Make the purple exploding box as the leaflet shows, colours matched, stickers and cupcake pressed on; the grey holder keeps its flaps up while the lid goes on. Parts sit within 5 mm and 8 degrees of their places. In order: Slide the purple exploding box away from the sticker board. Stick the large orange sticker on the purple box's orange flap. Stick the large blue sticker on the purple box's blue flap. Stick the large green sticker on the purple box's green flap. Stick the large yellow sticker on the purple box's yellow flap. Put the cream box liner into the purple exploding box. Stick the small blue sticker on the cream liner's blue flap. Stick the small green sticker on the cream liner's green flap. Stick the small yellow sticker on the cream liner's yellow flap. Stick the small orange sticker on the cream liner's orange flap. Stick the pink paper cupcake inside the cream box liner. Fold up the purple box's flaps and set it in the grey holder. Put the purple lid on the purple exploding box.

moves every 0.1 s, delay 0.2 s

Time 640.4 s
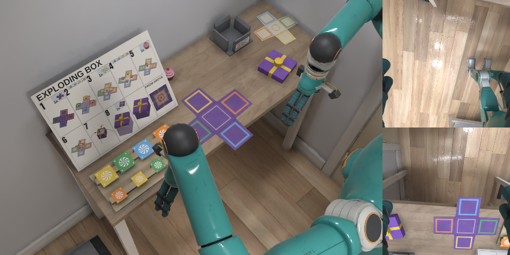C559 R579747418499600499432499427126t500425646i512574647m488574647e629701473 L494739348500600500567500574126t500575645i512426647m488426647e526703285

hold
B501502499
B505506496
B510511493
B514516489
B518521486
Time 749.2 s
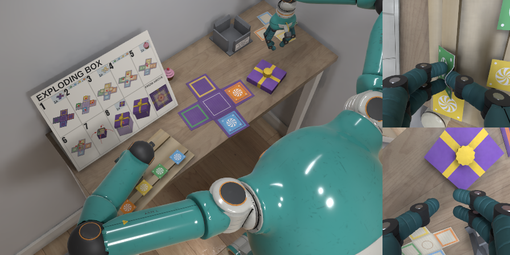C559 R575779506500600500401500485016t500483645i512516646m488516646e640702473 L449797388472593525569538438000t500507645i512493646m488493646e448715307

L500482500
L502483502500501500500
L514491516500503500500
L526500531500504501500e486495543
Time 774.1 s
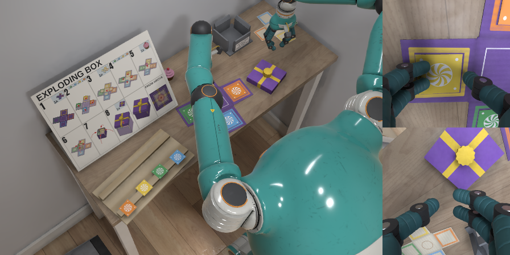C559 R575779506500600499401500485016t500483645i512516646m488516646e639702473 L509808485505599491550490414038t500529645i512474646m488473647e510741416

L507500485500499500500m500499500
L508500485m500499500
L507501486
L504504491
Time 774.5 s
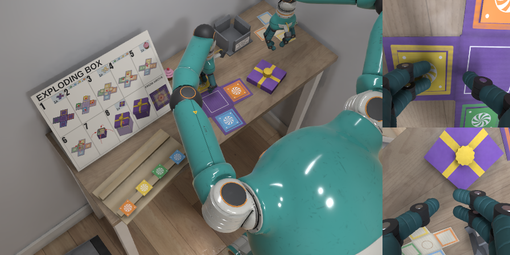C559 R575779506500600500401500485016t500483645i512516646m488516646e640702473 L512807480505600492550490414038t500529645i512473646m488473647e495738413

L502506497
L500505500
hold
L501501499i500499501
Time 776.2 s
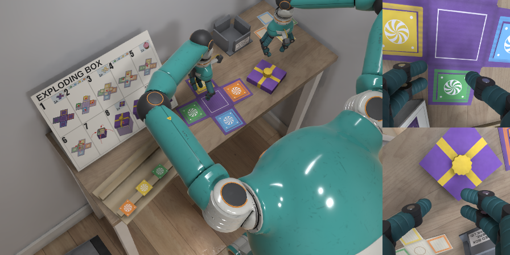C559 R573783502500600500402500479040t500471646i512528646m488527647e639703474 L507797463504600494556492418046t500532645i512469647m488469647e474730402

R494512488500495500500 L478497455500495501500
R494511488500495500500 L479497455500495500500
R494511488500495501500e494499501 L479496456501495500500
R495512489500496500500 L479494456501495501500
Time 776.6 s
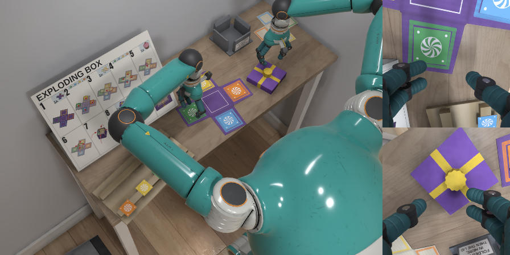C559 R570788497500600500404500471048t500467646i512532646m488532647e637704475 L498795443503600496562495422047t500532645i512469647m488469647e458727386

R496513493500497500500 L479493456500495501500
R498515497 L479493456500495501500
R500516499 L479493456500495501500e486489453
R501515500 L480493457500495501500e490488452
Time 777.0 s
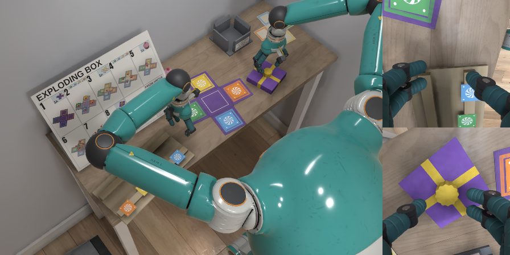C559 R568794493500600500406500466048t500467646i512532646m488532647e634704476 L489792423502600498568497427047t500532645i512469647m488469647e447723367

R500513500 L481493459500495501500e493491453
R500510500 L484494465500496501500e496493458
R500506500 L490497479e499495475
L497500493500499500500
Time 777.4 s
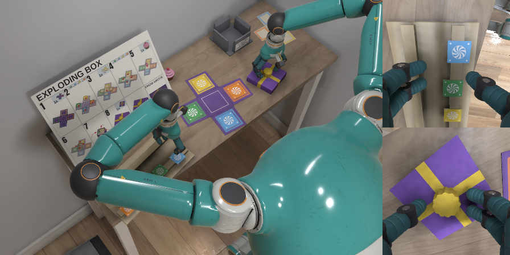C559 R568800493500600500406500466048t500467646i512532646m488532647e633707477 L481789405500600500574500432047t500532645i512469647m488469647e442719345

L500500500
L500500501
hold
hold
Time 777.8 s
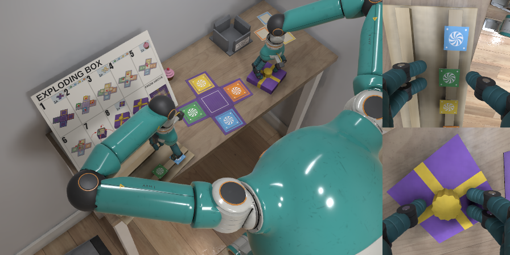C559 R568801493500600500406500466048t500467646i512532646m488532646e632707477 L479788401500600500575500433047t500532645i512469647m488469647e442718338

Rt500505500i500495500m500495500
hold
Rt500505500i500495500m500495500
Rt500506500i500495500m500495500
Rt500505500i500495500m500495500
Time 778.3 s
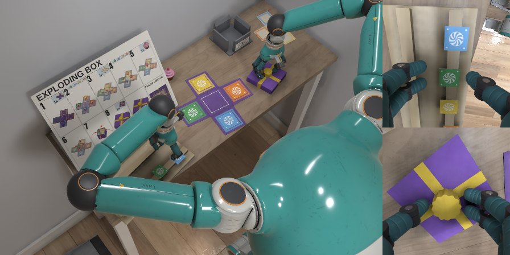C559 R568801493500600500406500466040t500471646i512528646m488528647e632707477 L479788402500600500575500433047t500532645i512469647m488469647e442718338

Rt500505500i500495500m500495500
Rt500505500i500495500m500495500
Rt500505500i500495500m500495500
Rt500501500i500500501m500495500
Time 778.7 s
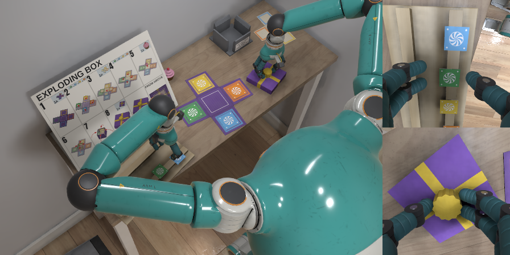C559 R568801493500600500406500466029t500477646i512523646m488523646e632707477 L479788402500600500575500433047t500532645i512469647m488469647e442718338

Rt500504499i500498500m500498500
Rt500510497i500493498m500494498
Rt500516494i500488496m500490496
R500499500t500512495i500491497m500492497 L497499495
R500497500t500513495i500490496m500491497 L493497485500499500500
R502495502t500512496i500490497 L493497483500498500500
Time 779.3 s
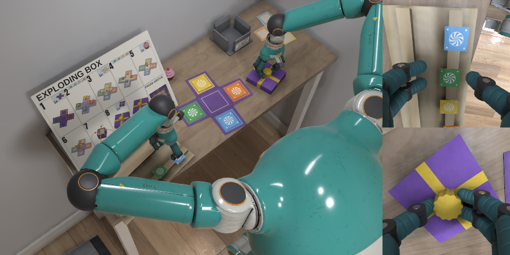C559 R568801493500600500406500466024t500480646i512521647m488520646e632707477 L479788401500600500575500433047t500532645i512469647m488469647e442718338

R505495505 L496499491
R509496510
R514497516
R518499519
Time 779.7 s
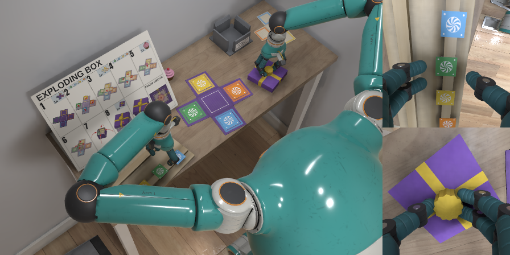C559 R570799494500600500406500466024t500480645i512521647m488520646e634707477 L477788396500600500576500435047t500532645i512469647m488469647e442717331

R519501519
R516503516
R511504512
R507505507
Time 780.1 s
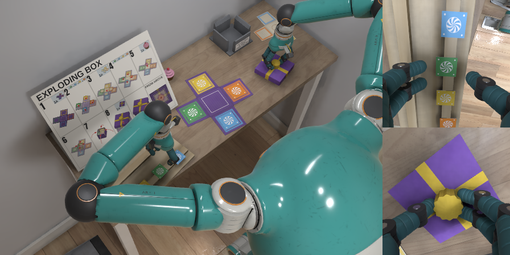C559 R577799502500600500406500466024t500480645i512521647m488520646e639708476 L477788396500600500576500435047t500532645i512469647m488469647e442717331

R503504503
R500503500
hold
hold
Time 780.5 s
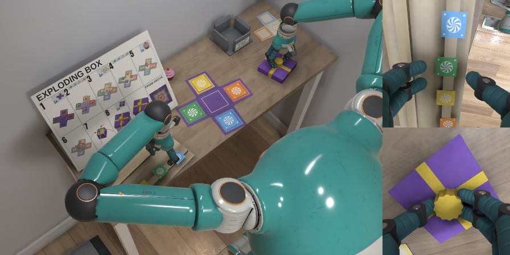C559 R580801505500600500406500466024t500480645i512521647m488520646e641710476 L477788396500600500576500435047t500532645i512469647m488469647e442717331

R500500500
hold
Rt500506498i500495499m500495499
Rt500499500i500499500m500499500
Rt500498500i500501500m500502500
Rt500498500i500503500m500503500
Rt500497500i500504500m500504500
Rt500492500i500508500m500508500
Rt500490500i500510500m500509500
Ri500509500
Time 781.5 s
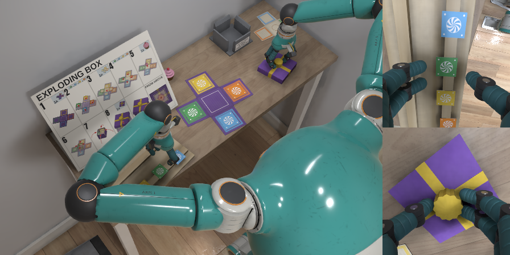C559 R580801505500600500406500466031t500476646i512524647m488524647e641710476 L477788396500600500576500435047t500532645i512469647m488469647e442717331

hold
hold
R500499500i500501500
R500498500i500499500
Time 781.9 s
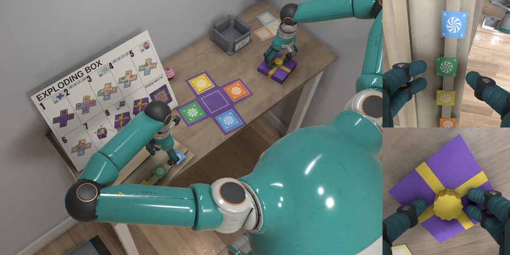C559 R580801505500600500406500466048t500467646i512533647m488531647e641710476 L477788396500600500576500435047t500532645i512469647m488469647e442717331

R500495500e499496499
R500492500e500494498
R500487500i500499500
R500480500
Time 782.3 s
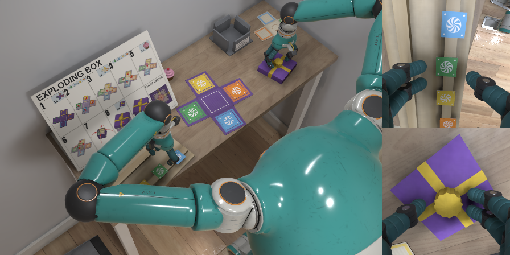C559 R580799505500600500406500466049t500467646i512533647m488532647e641709476 L477788396500600500576500435047t500532645i512469647m488469647e442717331

R500472500
R500466500
R499471500
R500486500
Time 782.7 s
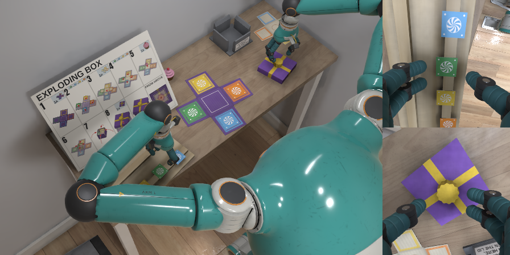C559 R580789505500600500406500466048t500467646i512532647m488532647e643706474 L477788396500600500576500435047t500532645i512469647m488469647e442717331

hold
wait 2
Rt500498501i500502501m500502501
Rt500488503i500512503m500512503
Rt500473503i500522503m500527503
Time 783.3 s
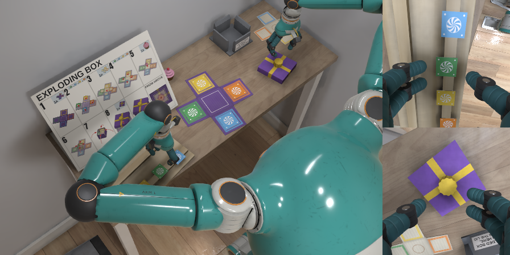C559 R580784505500600500406500466048t500467646i512532647m488532647e644705473 L477788396500600500576500435047t500532645i512469647m488469647e442717331

Rt500467500i500534499m500531500
Rt500472497i500530497m500529497
Rt500484497m500519497
Rt500490497i500509498m500510498
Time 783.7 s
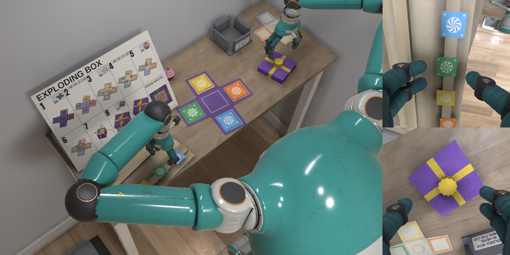C559 R580784505500600500406500466095t500443649i512554650m488555650e644705473 L477788396500600500576500435047t500532645i512469647m488469647e442717331

hold
Rt500498499
R501501505t500512500i500492500m500492500
R504505512500499500500t500513500i500488500m500488500
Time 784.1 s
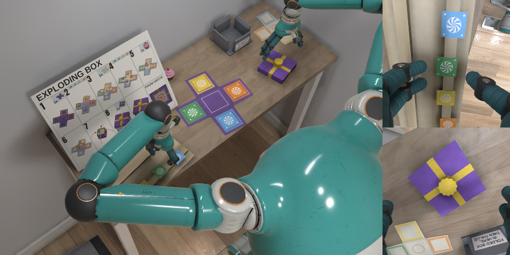C559 R580784505500600500406500466126t500425645i512574647m488574647e644705473 L477788396500600500576500435047t500532645i512469647m488469647e442717331

R506507516499498500500t500512500i500489500
R508507518500497500500t500508499i500490499m500491499e496502502
R508506519500496500500t500506500i500489500m500490500
R507504520500496500500t500505500i500489500m500490500
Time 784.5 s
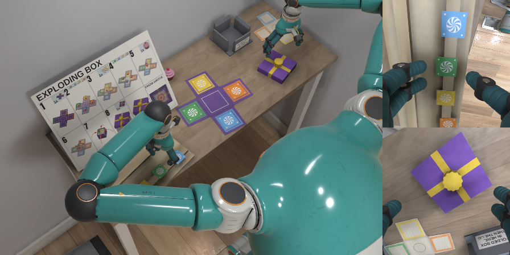C559 R581785509500600500407500465108t500437646i512563647m488563647e644706474 L477788396500600500576500435047t500532645i512469647m488469647e442717331

R507503521500495500500t500505500i500488500m500489500
R508503521500495500500t500506500i500489497m500489499
R509502521500495500500t500507500i500489492m500489495
R508501520500495500500t500508500i500494495m500489490
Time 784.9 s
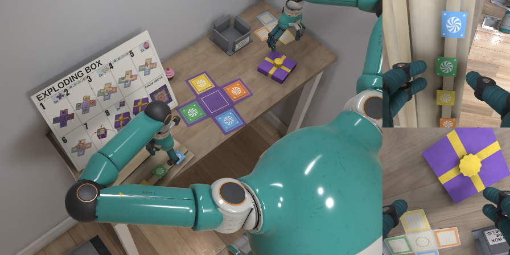C559 R585787518500600500409500458089t500445646i512550647m488551647e641707475 L477788396500600500576500435047t500532645i512469647m488469647e442717331

R507501520500495500500t500509497i500495493m500495493
R508501521500495500500t500509494i500498496m500498495
R508502520501495500500t500508492i500500499m500501500
R506504517501496500500t500503502i500496498m500496498
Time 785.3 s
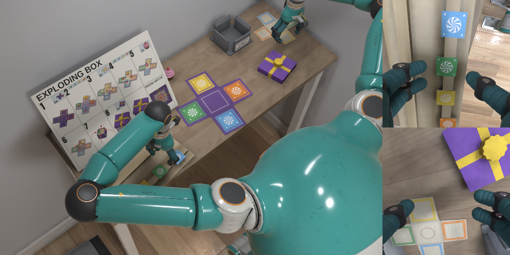C559 R588788528500600499413500451067t500454645i512538640m488537639e639710477 L477788396500600500576500435047t500532645i512469647m488469647e442717331

R505506515500497500500t500498501i500500499m500500499e491504503
R505508512t500502497i500499500m500499500
R503510509500499500500t500507496i500497500m500497500
R503511507t500501496i500501500m500501500
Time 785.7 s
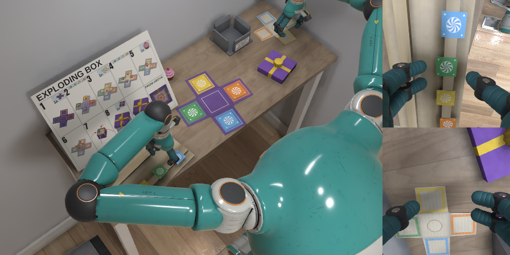C559 R591790535500600499416500446059t500460642i512535637m488536637e635713478 L477788396500600500576500435047t500532645i512469647m488469647e442717331

R502510507t500499498
R502510506t500498498
R502509505501499500500
R502510505
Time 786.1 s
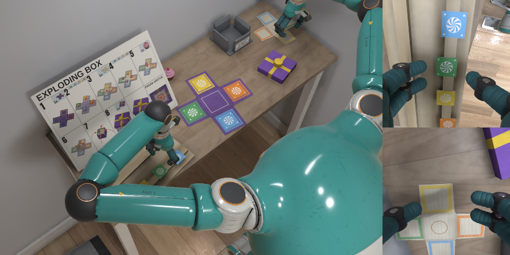C559 R592794539500600499416500445056t500463637i512536637m488536637e633716480 L477788396500600500576500435047t500532645i512469647m488469647e442717332

R502510506
R502510506
R502507504
R501504502
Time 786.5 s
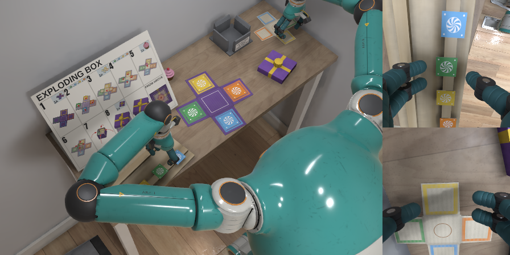C559 R593799542500600500417500444057t500462636i512537637m488537637e631719481 L477788396500600500576500435047t500532645i512469647m488469647e442717331

hold
hold
hold
R500506501
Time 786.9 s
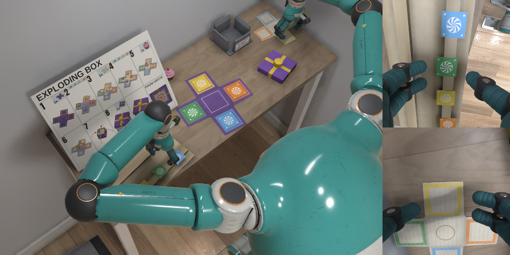C559 R594801543500600500417500444058t500462636i512537637m488537637e630721481 L477788396500600500576500435047t500532645i512469647m488469647e442717331

R501513502500501500500
R500516502
R500515502500501500500
R501512502
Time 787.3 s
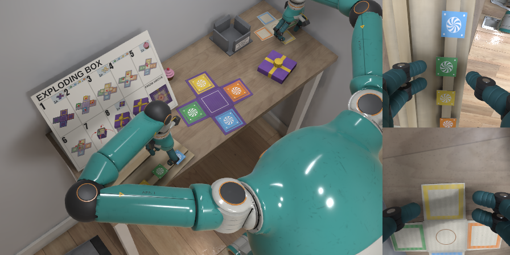C559 R594804543500600500416500445058t500462636i512537637m488537637e629722481 L477788396500600500576500435047t500532645i512469647m488469647e442717331

R500509501500501501500e495503502
R500507501
R500505500500500500500
hold
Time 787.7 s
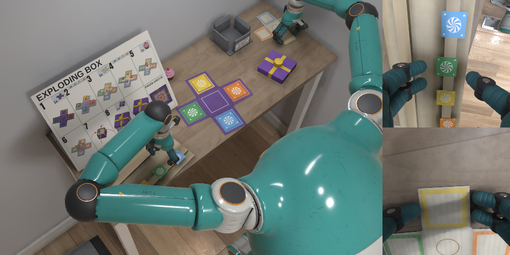C559 R594809544499600500416499446058t500462636i512537637m488537637e627725482 L477788396500600500576500435047t500532645i512469647m488469647e442717331

hold
R500505500t500502498i500497495m500497495
R501506500t500503498i500499500m500499500
Rt500504499i500497500m500497500
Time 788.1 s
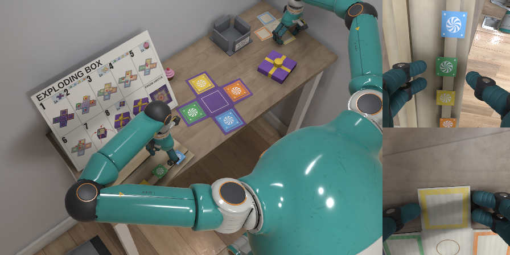C559 R594810544499600500416500446057t500462636i512537637m488537637e627725482 L477788396500600500576500435047t500532645i512469647m488469647e442717332

R499504499t500506499i500496500m500496500
Rt500506499
Rm500497500
R500502499t500505498m500496499
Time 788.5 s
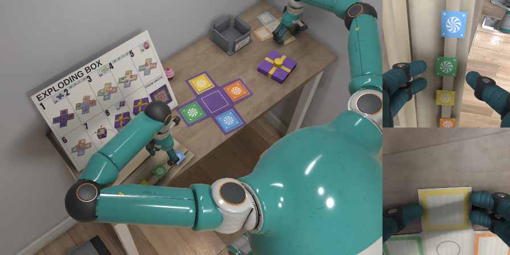C559 R594810544499600500416499446050t500466633i512533635m488533635e627726482 L477788396500600500576500435047t500532645i512469647m488469647e442717332

R500500499t500506498
R500496500i500498499
R500492500
R500487500
R500485500
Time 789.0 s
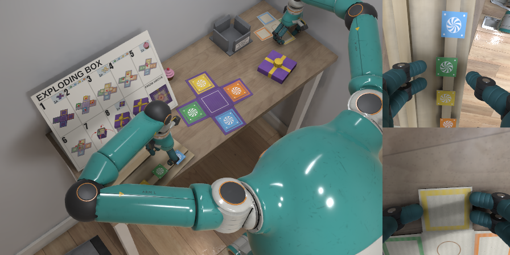C559 R594810544499600500416499446051t500466633i512533635m488534635e627726482 L477788396500600500576500435047t500532645i512469647m488469647e442717332

R500490500
hold
hold
R500500500
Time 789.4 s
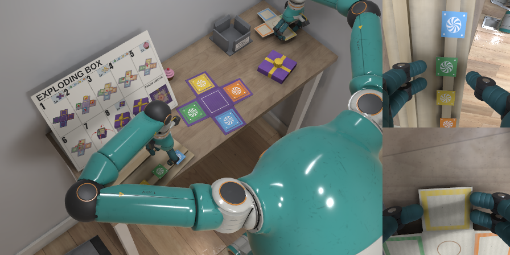C559 R594804544499600500416499446051t500466633i512533635m488534635e628723482 L477788396500600500576500435047t500532645i512469647m488469647e442717331

R500497500
R500485500
R499471499
R498465499
R498466499500501500500e501483496
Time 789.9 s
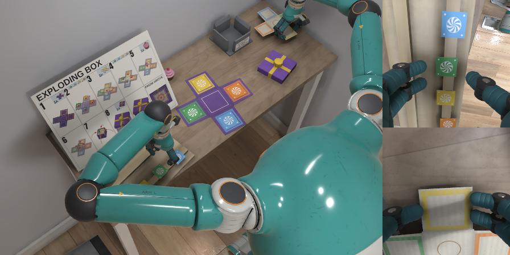C559 R594802544500600500416499446051t500466633i512533635m488534635e629722481 L477788396500600500576500435047t500532645i512469647m488469647e442717332

R493472496500506500500e498483497
R488479492500512499500
R485489490500516499500
R483496489500518500500
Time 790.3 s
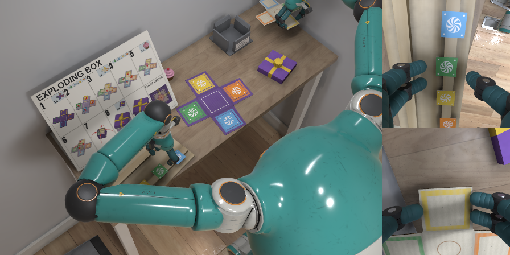C559 R592787543499600500414499449051t500466633i512533635m488534635e630714480 L477788396500600500576500435047t500532645i512469647m488469647e442717332

R482500489500519500500
R482501489500519500500
R482501488500518500500
R483500488500518500500
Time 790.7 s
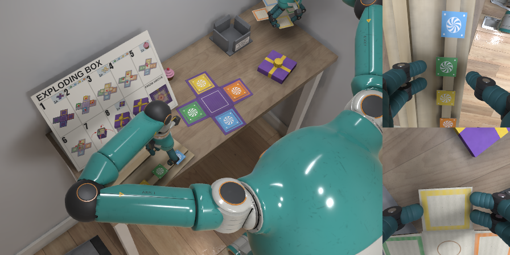C559 R585784538500600500403500474051t500466633i512533635m488534635e629711479 L477788396500600500576500435047t500532645i512469647m488469647e442717331

R483500489500519500500e493494499
R483500489500519500500e491493499
R482499489500518500500e491494499
R482500488500518500500e492495499
